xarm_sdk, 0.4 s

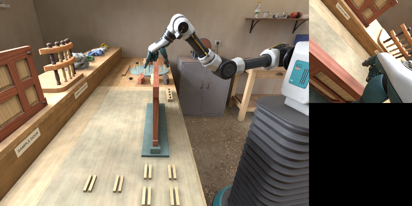R 671 -251 375, -3 -15 -99, 99 -10 -2, 69, tips 15 -11 123, 15 104 124, 6 43 75, -10 40 67, -21 39 62. Base. Camera 837 611 598, -16 -88 -44, -98 18 1
arm.set_servo_cartesian([670.8, -250.8, 375.1, -178.8, 8.6, 84.4])
arm.set_gripper_position(615)
arm.move_thumb(14.9, -10.5, 123.2)
arm.move_index(15.4, 104.4, 124.2)
arm.move_middle(6.0, 43.3, 75.0)
arm.move_ring(-9.8, 39.8, 67.0)
arm.move_little(-21.4, 38.7, 62.4)
base.move(0.0, 0.0, 0.0)

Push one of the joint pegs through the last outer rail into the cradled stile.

arm.set_servo_cartesian([631.5, -289.1, 378.5, -183.7, 6.1, 72.0])
arm.set_gripper_position(354)
arm.move_thumb(15.9, 13.9, 108.9)
arm.move_index(15.3, 90.3, 126.0)
arm.move_middle(5.8, 43.3, 74.3)
arm.move_ring(-9.4, 39.8, 66.9)
arm.move_little(-21.5, 39.3, 59.7)
base.move(-0.1, 0.1, 0.0)
